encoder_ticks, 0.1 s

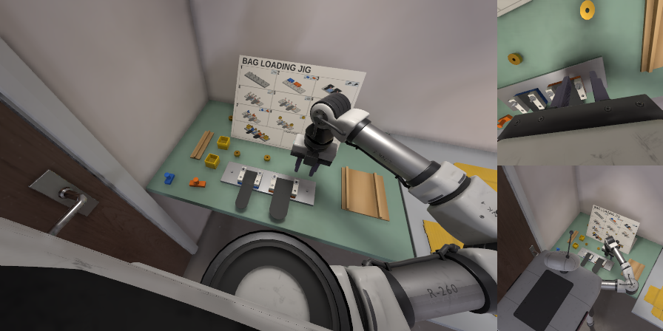R joints 73 92 -83 128 -83 94 -119, 611 -59 895, -1 0 -100, -10 -99 0, 36. Torso joints 591. Base. Camera 240 20 1373, 57 16 -81, 27 -96 0
2879,3099,1101,3500,1098,3117,691,36,591,0,0,2048

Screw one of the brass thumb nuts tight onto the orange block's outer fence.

2847,3105,1091,3385,1090,3117,695,36,591,0,0,2048
